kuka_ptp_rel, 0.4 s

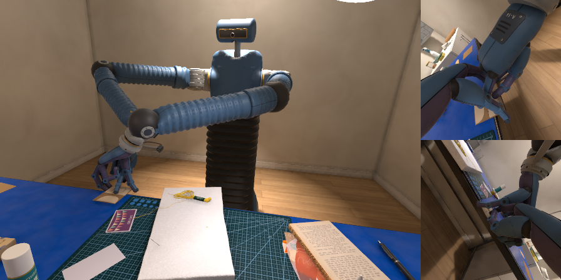R joints 108 54 -123 110 12 -46 84, 832 -309 735, 43 -14 -89, 88 26 39, 0, tips 35 90 107, 29 118 142, 5 31 67, -9 29 61. L joints 95 -3 -96 51 -67 52 142, 869 -285 755, 0 0 -100, -12 99 0, 73, tips 14 9 142, 23 -78 142, 6 -80 142, -9 -34 62. Torso joints 236. Camera 1411 101 1103, -94 -17 -29, -19 98 3

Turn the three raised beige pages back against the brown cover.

R: PTP_REL {A1 0.41, A2 1.21, A3 -0.42, A4 -0.77, A5 -0.75, A6 5.47, A7 -2.28}
L: GRIP(57.9)
L: SET_thumb({thumb_x 1.4, thumb_y -0.5, thumb_z -0.3})
